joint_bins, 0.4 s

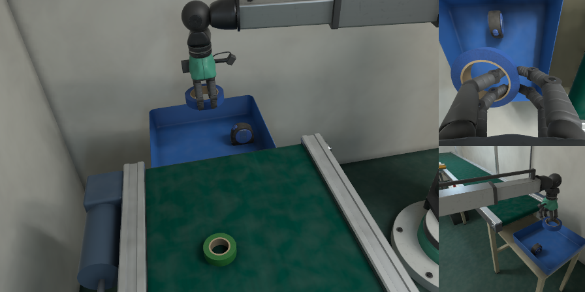R joints 56 219 198 0 -90 -100, 557 -740 778, 0 0 -100, 71 70 0, 13, tips 18 -14 145, 18 15 145, -18 15 145, -18 -15 146. Torso joints 695. Camera 1265 -134 1353, -61 -49 -62, -58 81 -7

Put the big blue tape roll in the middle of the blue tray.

128 128 128 128 128 128 0 128 128 128 128 128 128 128 128 128 128 128 128 96
